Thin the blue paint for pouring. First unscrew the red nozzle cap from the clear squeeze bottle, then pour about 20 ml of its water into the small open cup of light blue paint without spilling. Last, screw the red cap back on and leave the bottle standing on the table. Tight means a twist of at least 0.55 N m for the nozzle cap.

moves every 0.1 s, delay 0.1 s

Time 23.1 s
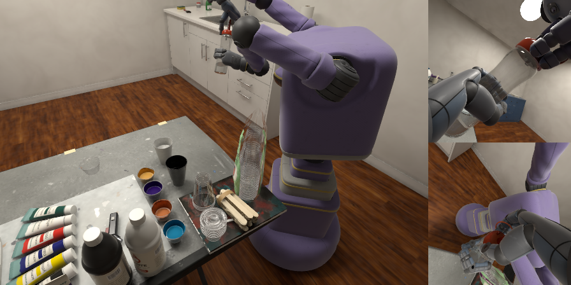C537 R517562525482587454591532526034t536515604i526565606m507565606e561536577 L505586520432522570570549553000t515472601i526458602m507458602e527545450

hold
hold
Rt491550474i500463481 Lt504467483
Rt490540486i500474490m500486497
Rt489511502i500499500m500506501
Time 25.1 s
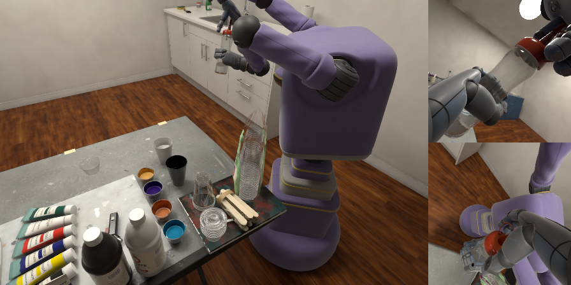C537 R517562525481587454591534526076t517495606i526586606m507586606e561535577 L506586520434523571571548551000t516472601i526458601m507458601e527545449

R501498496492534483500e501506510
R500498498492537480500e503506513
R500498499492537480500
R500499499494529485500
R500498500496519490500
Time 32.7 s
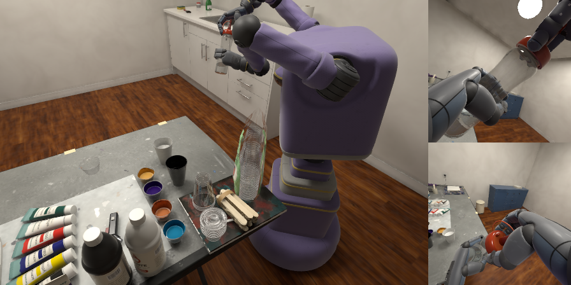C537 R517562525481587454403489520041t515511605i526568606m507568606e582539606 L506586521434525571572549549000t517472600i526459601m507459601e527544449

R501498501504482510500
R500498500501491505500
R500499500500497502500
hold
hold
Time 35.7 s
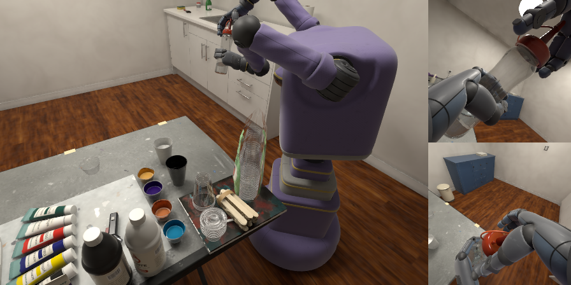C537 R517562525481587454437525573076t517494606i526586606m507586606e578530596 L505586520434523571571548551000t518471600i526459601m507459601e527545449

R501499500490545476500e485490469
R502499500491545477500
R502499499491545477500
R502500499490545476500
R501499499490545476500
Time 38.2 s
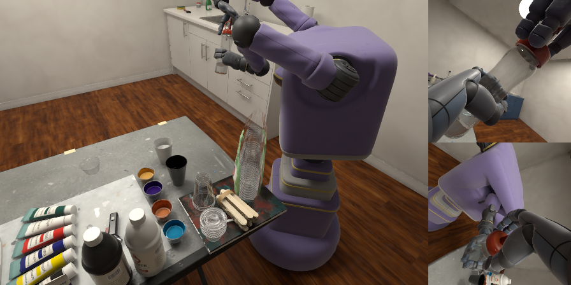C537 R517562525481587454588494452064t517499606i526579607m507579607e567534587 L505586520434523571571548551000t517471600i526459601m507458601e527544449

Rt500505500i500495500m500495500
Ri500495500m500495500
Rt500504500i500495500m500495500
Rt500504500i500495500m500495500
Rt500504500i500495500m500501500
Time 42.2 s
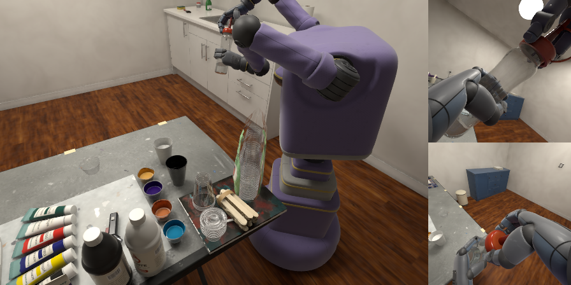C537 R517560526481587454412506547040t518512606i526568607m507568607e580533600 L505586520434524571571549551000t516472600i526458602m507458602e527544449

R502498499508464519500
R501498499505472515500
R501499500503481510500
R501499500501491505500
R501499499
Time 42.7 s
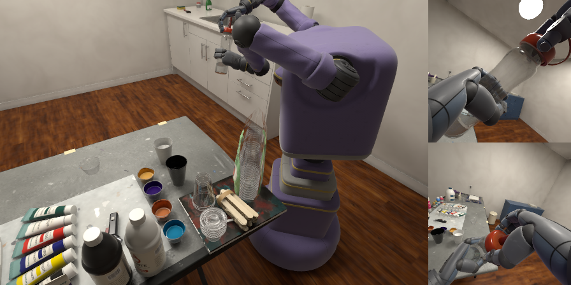C537 R517560526480587455403477497040t518512606i526568607m507568607e585545611 L505586520434524571571549550000t516472600i526458602m507458602e527544449

hold
Lt504467482i500520484
hold
R501497500
R502495502
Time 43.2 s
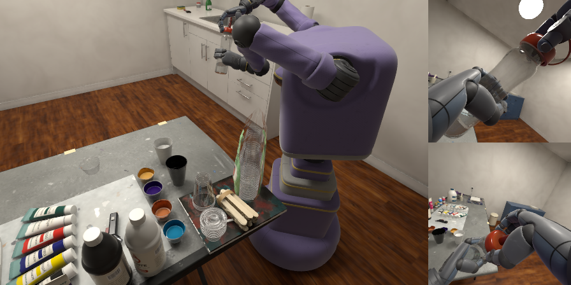C537 R517560526480587454403476496040t518512606i526568607m507569607e585545612 L505586520434524571571549551000t517471600i526458602m507458602e527544449

R503491504
R504487506
R504483507 L501499495501500498500
R505482507 L499499490500498495500
R504486505 L498500484500497492500
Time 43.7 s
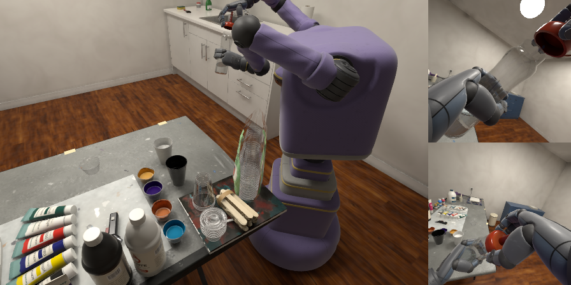C537 R519554529480587454403476496041t517512606i526569607m507569607e588545613 L505586519434525571572547551000t517471600i526458602m507458602e527544448

R503491502 L497499478500496489500
R502495500 L494500471500494485500
L492500465500492482500
L491501462499492481500e500491460
L491501461499491480500e506484461
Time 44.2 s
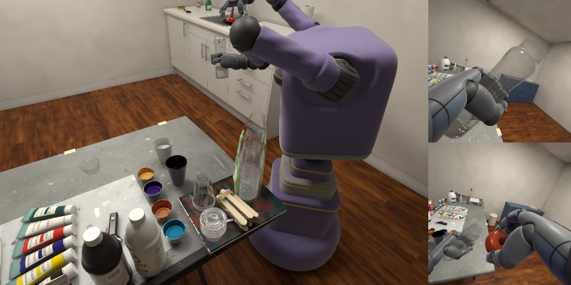C537 R519551531480587454403476497041t517512606i526569607m507569607e589544613 L502588504435543563576527560000t517471600i526458602m507458602e525543433

Re500497499 L492500461500491480500e508487459
L491500460500491479500e507495456
L491501460499491479500e507500456
L490501461499491480500
L490501461500491480500e507510459
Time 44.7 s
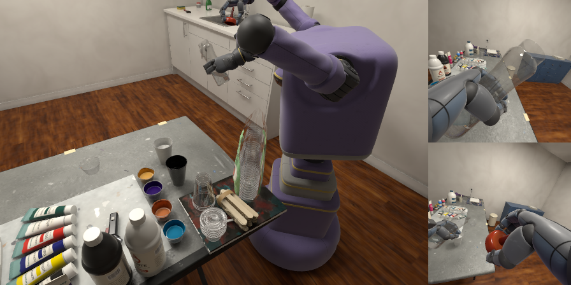C537 R519551531481587454403476497041t517512606i526569607m507569607e590543613 L496590483447567552569499572000t517471600i526458602m507458602e528538410

L491501460500492480500
L490503459499493482500
L490504459498495485500
L490506458497497489500
L490508457496499492500
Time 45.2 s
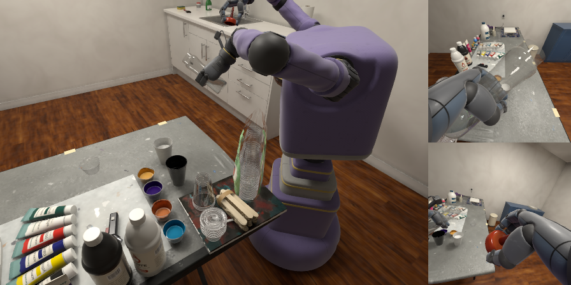C537 R519551531481587454403476497041t517512606i526569607m507569607e590543613 L491592460465582545556479580000t517471600i526458602m507458602e533543389

L490510456496501496500
L490511455495503499500e519516468
L490512454495505500500e521516471
L490512455495505501500
L490512456495505502500
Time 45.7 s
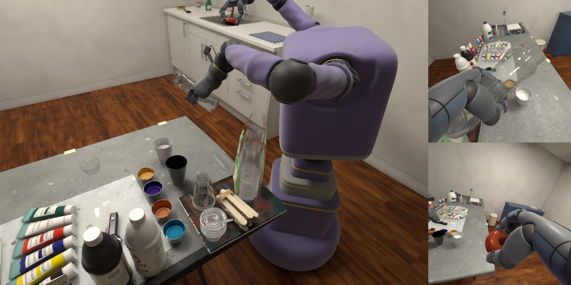C537 R519551531481587454403476497041t517512606i526569607m507569607e590543613 L485599436472587540559482579000t517471600i526458602m507458602e543552371

L490513455494506501500
L490512455494505501500
L490513455495505501500
L491513455495505501500
L493512455495505501500
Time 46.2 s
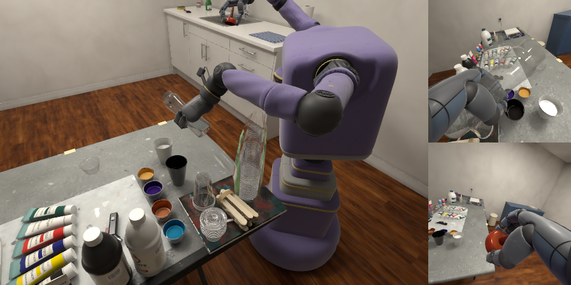C537 R519551530481587454403476496041t517512606i526569607m507569607e590543613 L478607411474590535567491574000t517471600i526458602m507458602e557564358

L496513455495505501500
L499515456496504501500
L503516457496504501500
L507517457496504501500
L510517458497503501500
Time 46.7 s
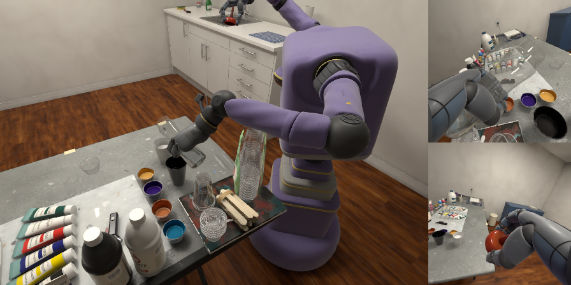C537 R519551530481587454403476496041t517512606i526569607m507569607e590543613 L477616386476592530574497568000t517471600i526458602m507458602e570573351

L511518458497503501500e525516495
L512518457496503501500e525516496
L512518457497503500500e523513497
L512518458497503500500e517511499
L512519457497503501500
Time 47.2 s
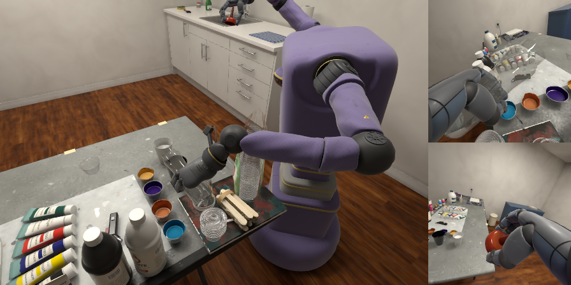C537 R519551530481587454403476496041t517512606i526569607m507569607e590543613 L482627363476593527578502563000t517471600i526458602m507458602e584582348

L511518458497503501500t506464480i500523483m500511495
L512518459496503500500t506464481i500525483m500513495
L510519463496503500500
L508520468497503501500
L504521476497503501500t504462479i500524482m500512494
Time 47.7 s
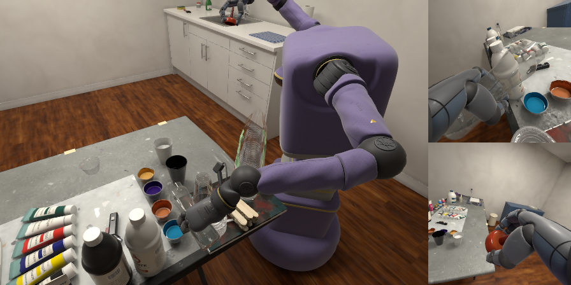C537 R519551530481587454403476496041t517512606i526569607m507569607e590543613 L487639340477595523581506558000t519472601i526460602m507460602e591585347

L501522483497503501500e484488499
L498523492497503500500e478485500
L496524499497503500500e477490502
L495520503498502501500e478494503
L496516503498502501500
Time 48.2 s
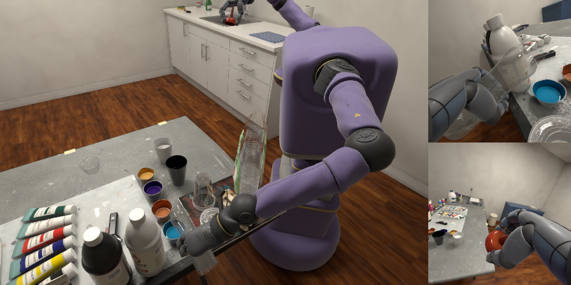C537 R519551530481587454403476497041t517512606i526569607m507569607e590543613 L486653334477595519584510553000t519472601i526460602m507460602e584580348

L497510503
L499506502
L500502502
L501499501
hold
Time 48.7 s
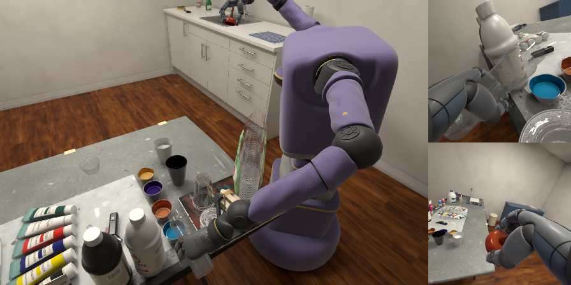C537 R519551530481587454403476497041t517512606i526569607m507569607e590543613 L485658335476595518585511552000t519472601i526460602m507460602e577579349

hold
hold
hold
R501499503 L501497501
hold
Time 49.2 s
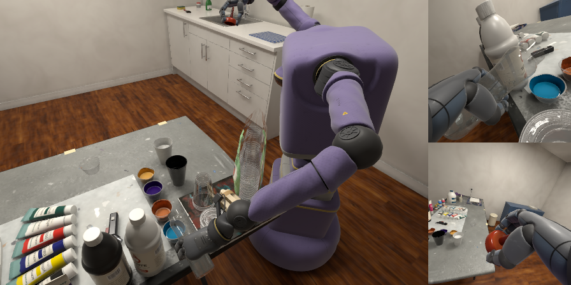C537 R519551530481587454403476496041t517512606i526569607m507569607e590543613 L485658335476595518585511552000t519472601i526460602m507460602e577579349

L501497502
R502498501
hold
hold
hold
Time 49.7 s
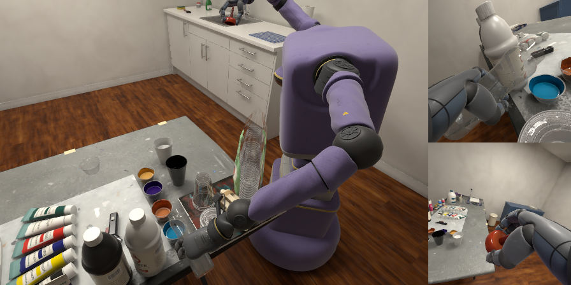C537 R519551531481587454403476496041t517512606i526569607m507569607e590543613 L485658335476595518585511552000t519472601i526460602m507460602e578579349

hold
hold
hold
hold
hold
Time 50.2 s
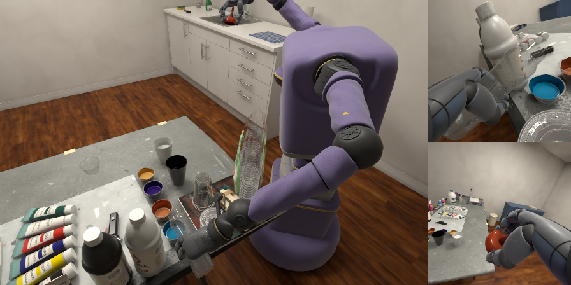C537 R519551531481587454403476497041t517512606i526569607m507569607e590543613 L485658335476595518585511552000t519472601i526460602m507460602e578579349

hold
hold
hold
hold
Ri500463481
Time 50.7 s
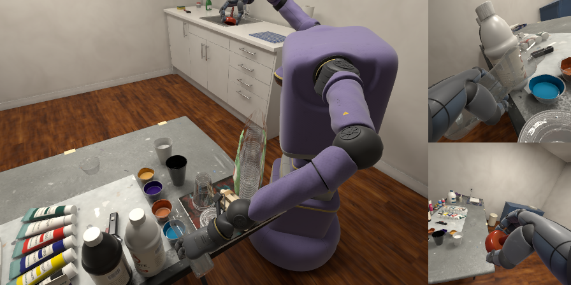C537 R519551531481587454403476496041t517512606i526569607m507569607e590543613 L485658335476595518585511552000t519472601i526460602m507460602e578579349

hold
hold
hold
hold
hold
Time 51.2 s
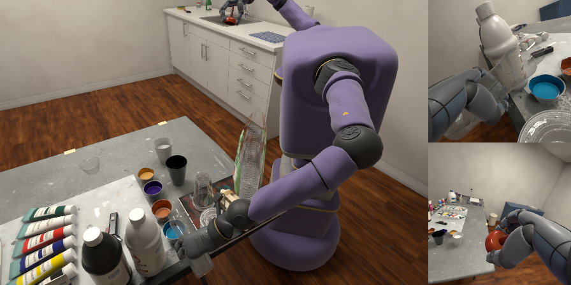C537 R519551531481587454403476496041t517512606i526568607m507569607e590543613 L485658335476595518585511552000t519472601i526460602m507460602e578579349

hold
hold
hold
hold
hold
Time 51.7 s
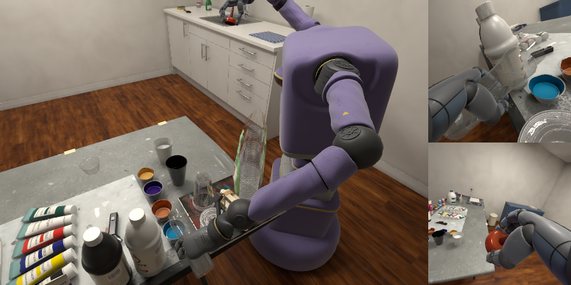C537 R519551531481587454403476496041t517512606i526568607m507569607e590543613 L485658335476595518585511552000t519472601i526460602m507460602e578579349

hold
hold
hold
hold
hold
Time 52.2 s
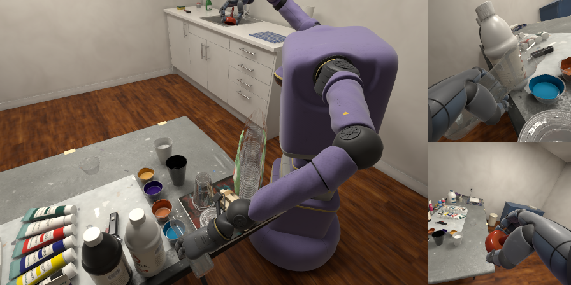C537 R519551531481587454403476496041t517512606i526568607m507569607e590543613 L485658335476595518585511552000t519472601i526460602m507460602e578579349

Rt503551475
L501499500
L501501500499501499500
L501504500497501498500
L501508500496500498500
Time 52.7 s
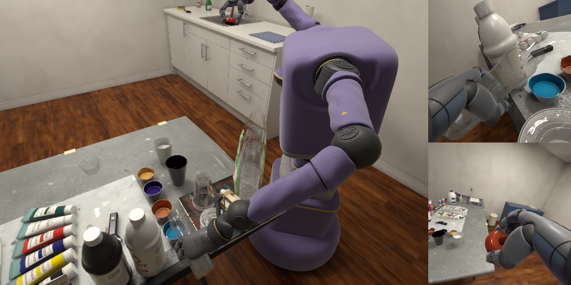C537 R519551531481587454403476496041t517512606i526568607m507569607e590543613 L485659335477596518585511551000t519472601i526460602m507460602e577579349

L501511500496500497500
L501512500495500497500
L501511500494500497500
L501508500495499497500e491504504
L501504500495499497500e494504503
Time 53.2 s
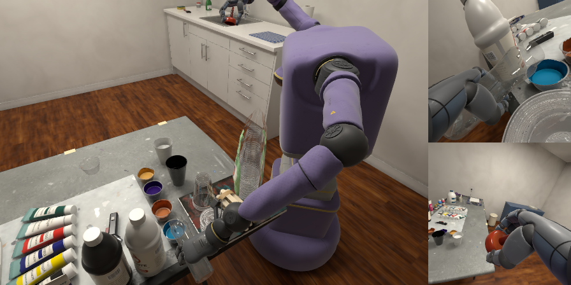C537 R519551531481587454403476497041t517512606i526568607m507569607e590543613 L485666334483598509586511550000t519472601i526460602m507460602e571579351

L502501500496500497500e497503502
L502497501497500498500
L502497501497500499500
L501496501497500499500
L501496500498500499500
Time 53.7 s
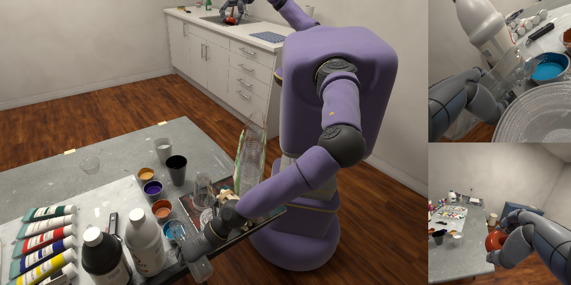C537 R519551531481587454403476496041t517512606i526568607m507569607e590543613 L485667334487599502586511550000t519472601i526460602m507460602e570580351

L501496500499500499500
hold
hold
hold
hold
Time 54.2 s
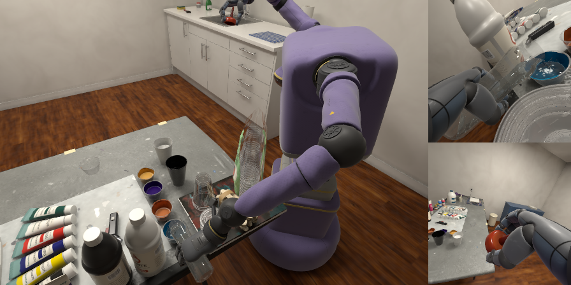C537 R519551531481587454403476497041t517512606i526568607m507569607e590544613 L485666333488599501586510550000t519472601i526460602m507460602e571580351

hold
hold
hold
hold
hold
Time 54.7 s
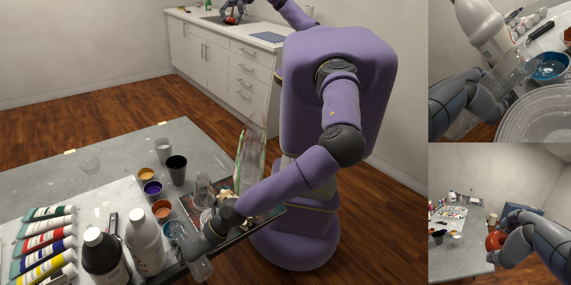C537 R519551531481587454403476496041t517512606i526568607m507569607e590544613 L485666333488599501586510550000t519472601i526460602m507460602e571580351

hold
hold
hold
hold
hold
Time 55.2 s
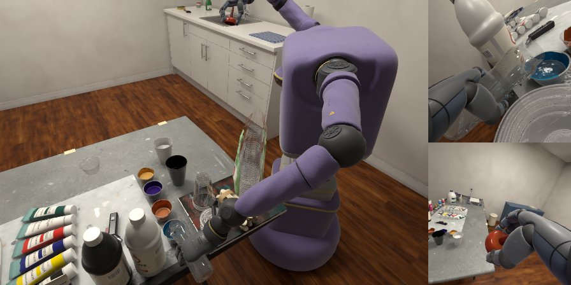C537 R519551531481587454403476496041t517512606i526568607m507569607e590544613 L485666333488599501586510550000t519472601i526460602m507460602e571580351

hold
hold
hold
hold
hold
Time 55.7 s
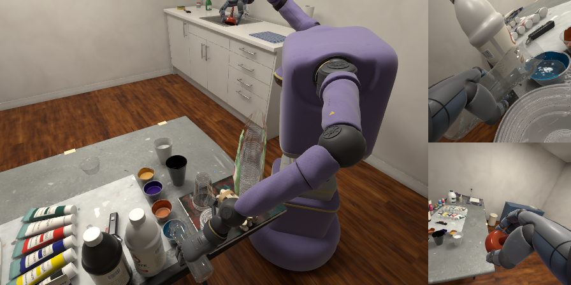C537 R519551531481587454403476496041t517512606i526568607m507569607e590544613 L485666333488599501586510550000t519472601i526460602m507460602e571580351

hold
L501497501499500500500
hold
L501497501499500500500
L501497501499500499500
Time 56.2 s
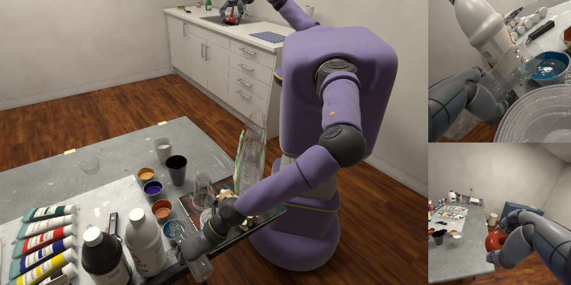C537 R519551531481587454403476496041t517512606i526568607m507569607e590544613 L485666333488599500586510549000t519472601i526460602m507460602e571580351

hold
L501497501
hold
hold
hold
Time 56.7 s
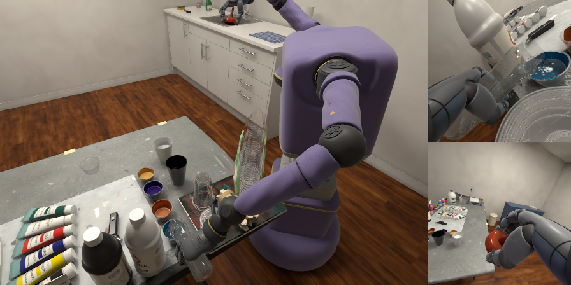C537 R519551531481587454403476496041t517512606i526568607m507569607e590544613 L485666334489599499586510549000t519472601i526460602m507460602e571580351

hold
hold
hold
hold
hold
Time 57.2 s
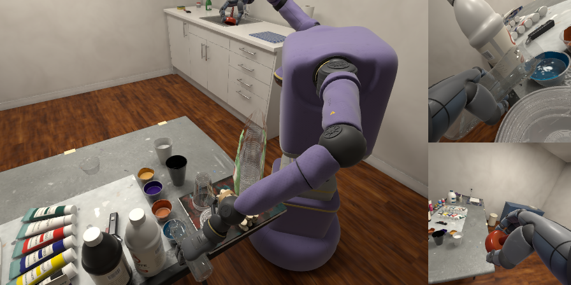C537 R519551531481587454403476496041t517512606i526568607m507569607e590544613 L485666334489599499586510549000t519472601i526460602m507460602e571580351

hold
hold
L501501501503500503500
L501503501508500505500
L501501502510500506500
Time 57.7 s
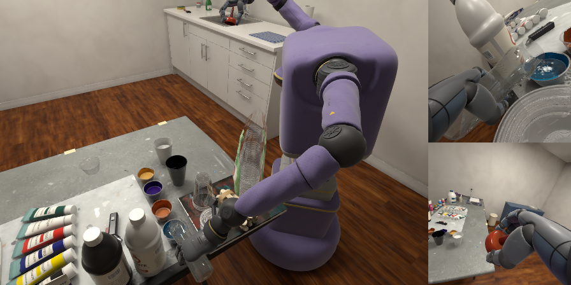C537 R519551531481587454403476496041t517512606i526568607m507569607e590544613 L485667334487599503586510550000t519472601i526460602m507460602e571580351

L500495502509500506500
L501486501507500505500
L501478501505500504500
L501478502504500503500
L502482502503501502500
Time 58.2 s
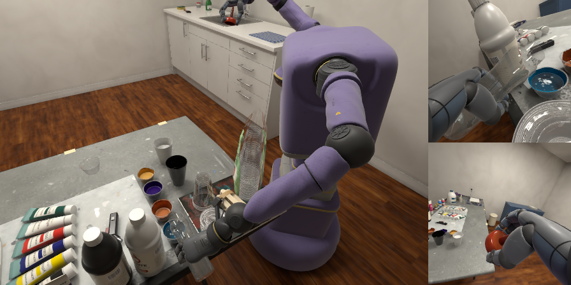C537 R519551531481587454403476496041t517512606i526568607m507569607e590544613 L485661334478596516585511551000t519472601i526460602m507460602e574579350

L501489502
hold
L501497501
hold
hold
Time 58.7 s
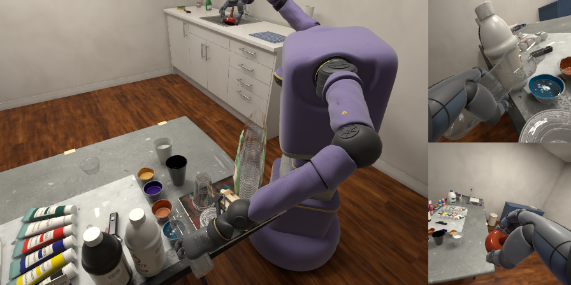C537 R519551531481587454403476497041t517512606i526568607m507569607e590544613 L485658335477595519585511551000t519472601i526460602m507460602e577578349

hold
hold
hold
hold
hold
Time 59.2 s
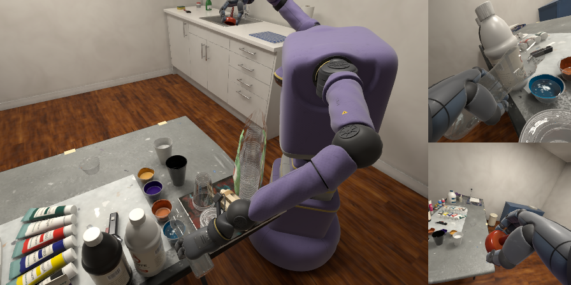C537 R519551531481587454403476496041t517512606i526568607m507569607e590544613 L485658335477595519585511551000t519472601i526460602m507460602e577578349

hold
hold
hold
hold
hold
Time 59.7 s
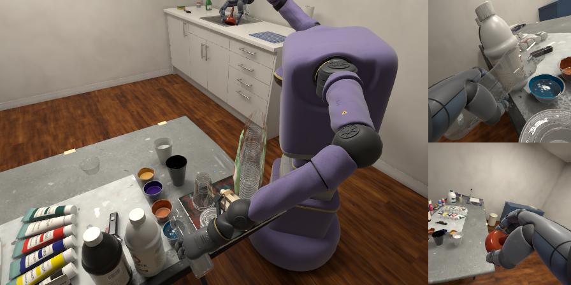C537 R519551531481587454403476496041t517512606i526568607m507569607e590544613 L485658335477595519585511551000t519472601i526460602m507460602e577578349

hold
hold
hold
hold
hold
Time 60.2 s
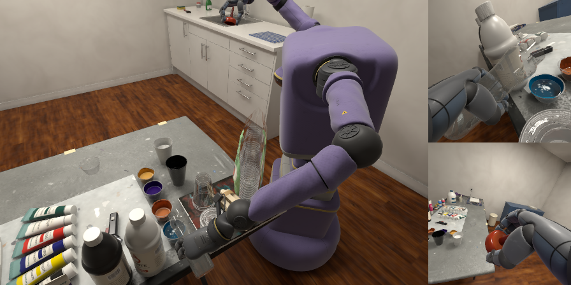C537 R519551531481587454403476496041t517512606i526568607m507569607e590544613 L485658335477595519585511551000t519472601i526460602m507460602e577578349

hold
hold
Rt504551476
hold
hold
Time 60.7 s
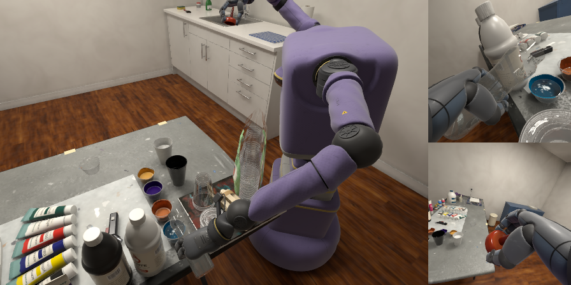C537 R519551531481587454403476496040t518512606i526568607m507568607e590544613 L485658335477595519585511551000t519472601i526460602m507460602e577578349

L502495500500499500500
L503490500
L505484499501499500500
L507480498502498500500
L507475500502497500500
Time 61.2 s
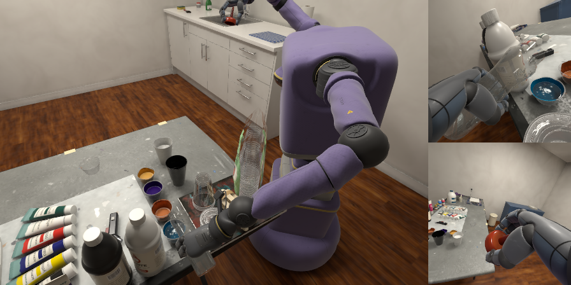C537 R519551531481587454403476496040t518512606i526568607m507568607e590544613 L486653334477595519585510552000t519472601i526460602m507460602e580577348

L506471503502497499500
L504470509502497499500
L502472516503497499500
L498475525503497500500
L495477531503497500500e502502499
